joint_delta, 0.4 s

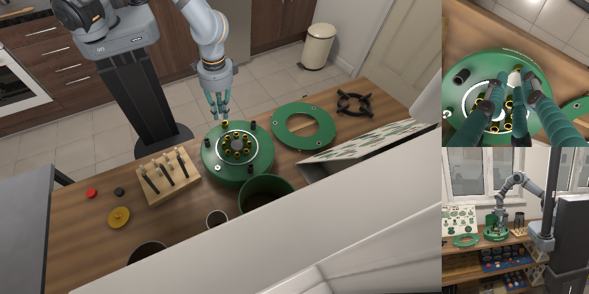R joints 5 -51 50 93 -11 42 -35, 502 288 134, 1 0 -100, -94 34 -1, 23. Torso joints 822. Base. Camera 1012 132 687, -56 15 -82, 38 92 -9

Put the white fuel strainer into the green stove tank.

R500500500500501499501495 B501510500
